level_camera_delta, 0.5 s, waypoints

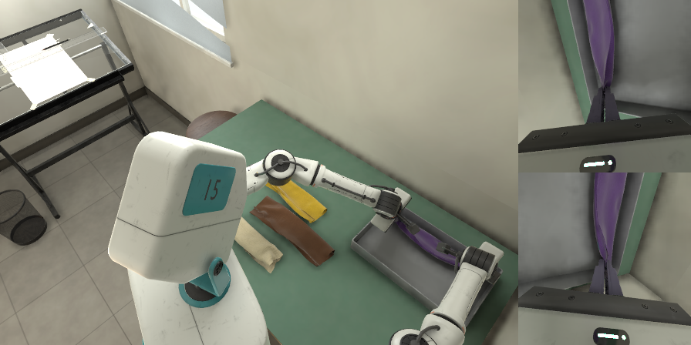R 570 967 405, 47 84 26, 62 -53 57, 4. L 382 967 605, 38 85 37, -62 53 -57, 4. Base. Camera 1025, -6 76 65, 100 7 0

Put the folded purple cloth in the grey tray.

R496518496500500500499 L496518497500500500501 B500500500
